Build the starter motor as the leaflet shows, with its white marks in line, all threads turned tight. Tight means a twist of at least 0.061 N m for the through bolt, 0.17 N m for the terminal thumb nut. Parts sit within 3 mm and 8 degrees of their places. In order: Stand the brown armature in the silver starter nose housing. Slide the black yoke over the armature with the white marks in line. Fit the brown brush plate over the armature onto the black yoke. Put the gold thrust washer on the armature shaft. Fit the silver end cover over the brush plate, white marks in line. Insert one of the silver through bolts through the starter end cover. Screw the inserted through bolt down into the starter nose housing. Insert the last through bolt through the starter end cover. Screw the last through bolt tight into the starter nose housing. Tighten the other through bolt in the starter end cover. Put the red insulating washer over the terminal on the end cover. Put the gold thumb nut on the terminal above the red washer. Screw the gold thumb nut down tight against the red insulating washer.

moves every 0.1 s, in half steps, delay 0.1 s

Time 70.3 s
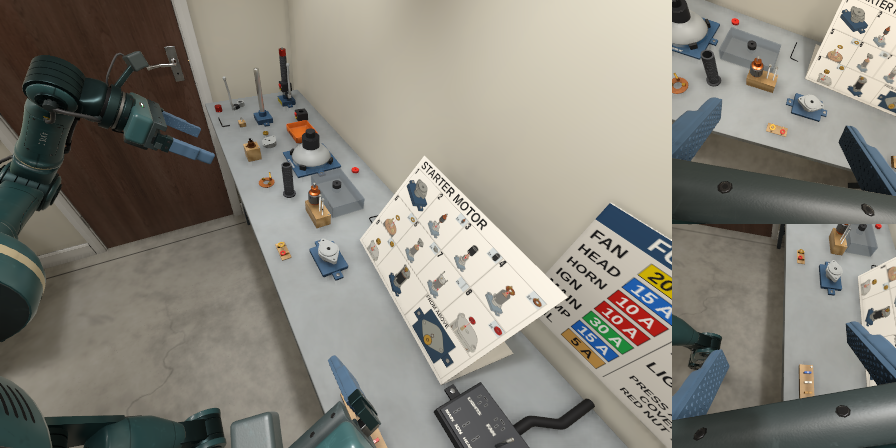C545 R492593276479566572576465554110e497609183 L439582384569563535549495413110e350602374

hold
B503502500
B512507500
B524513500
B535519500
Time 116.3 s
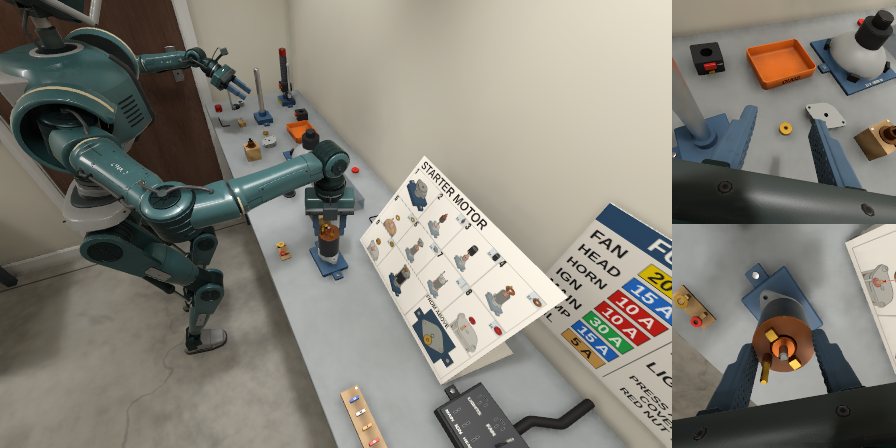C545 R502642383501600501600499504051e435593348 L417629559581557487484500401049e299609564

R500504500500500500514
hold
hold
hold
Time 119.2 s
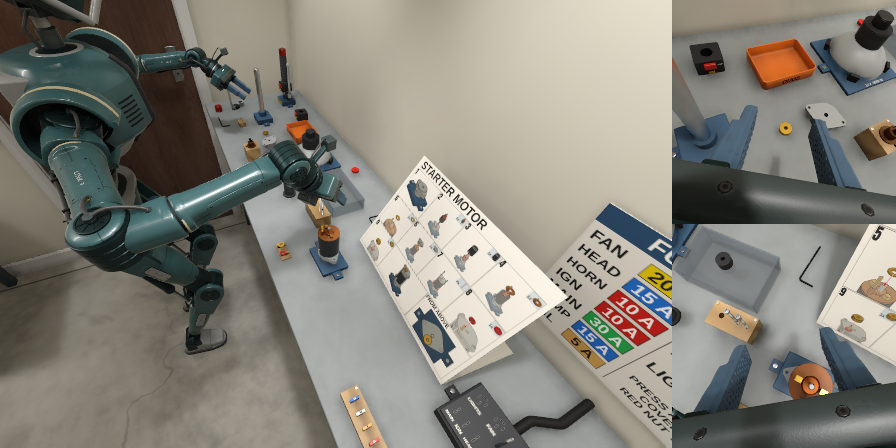C545 R503622396538576552586492449065e419590330 L417630559581557487484500401049e299609564

R503480520538530486500
R502486516528520489500
R502492510515510494500
R502498501506504499500
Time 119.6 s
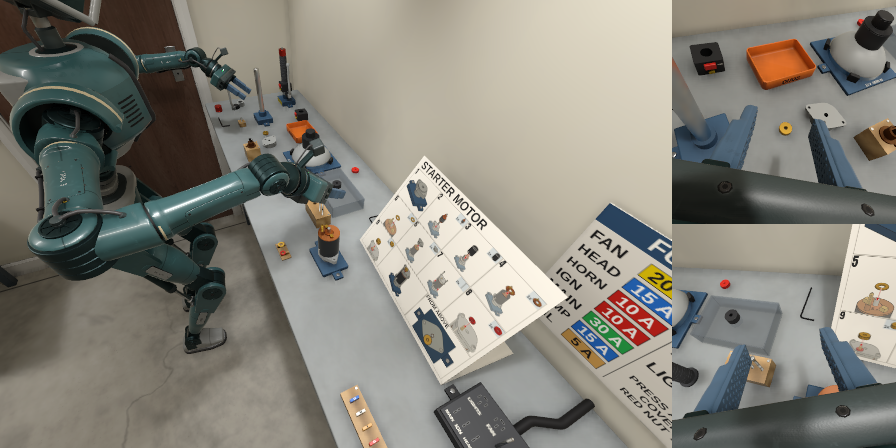C545 R503618400555558560574500432065e411587325 L417629559581557487484500401049e299609564

hold
R500500500
hold
B499496500
B496490500
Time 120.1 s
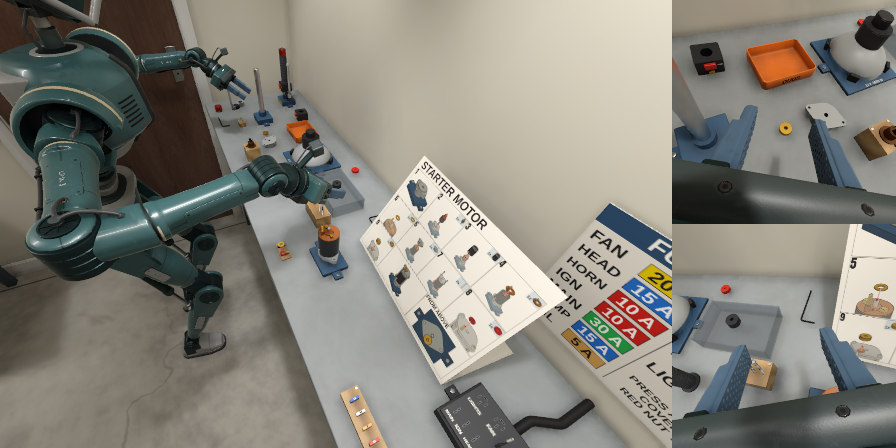C545 R503618400556557560573501431065e411587324 L417630559581557487484500401049e299609564

B493483500
B491476500
B489471500
B488469500
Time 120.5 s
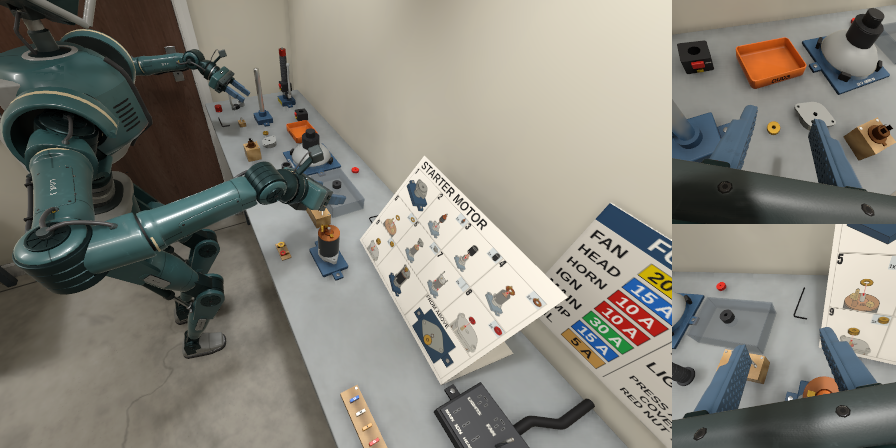C545 R503618393556557560573501432065e411587317 L417630552581557487484500401049e299609557

B488468500
B488467500
B488469501
B489472501
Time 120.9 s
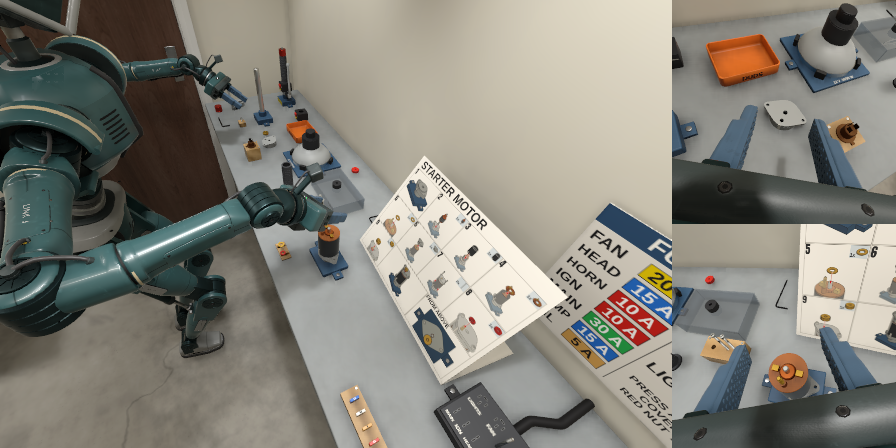C545 R504618378556557560573501432065e411587302 L418630536581557487484500401049e299609542

B491477500
B494483500
B497490500
hold
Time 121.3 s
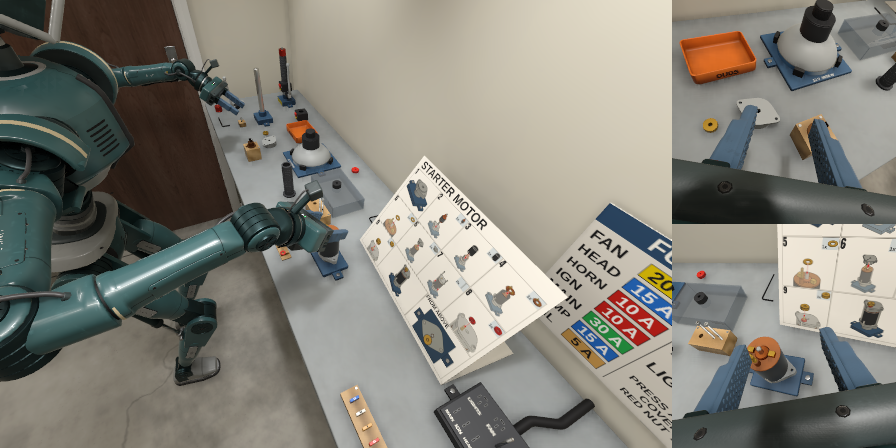C545 R504618366556557560573501432065e411587291 L418629525581557487484500401049e299609531

hold
R479520514498502500460 B500500500
R459542527499504502460
R443558535499504502462
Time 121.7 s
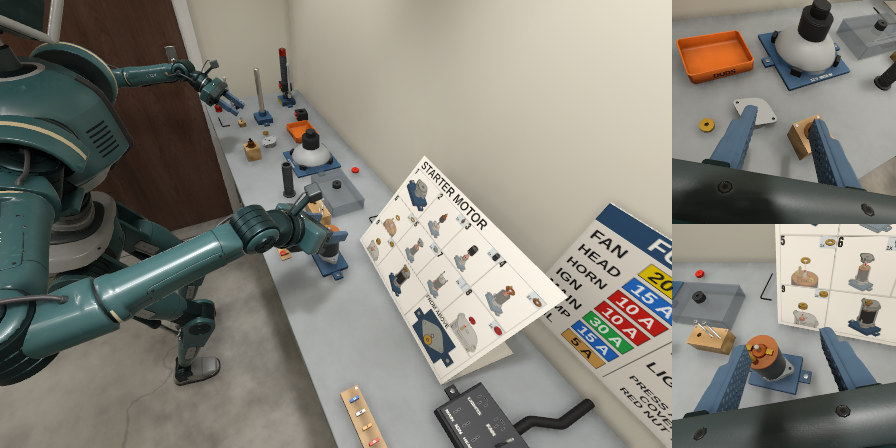C545 R502620367556558559573500431062e411587290 L418630525581557487484500401049e299609530

R434566541497504503500
R429570545497504503500
R429572545499506502500
R431572544499506502500
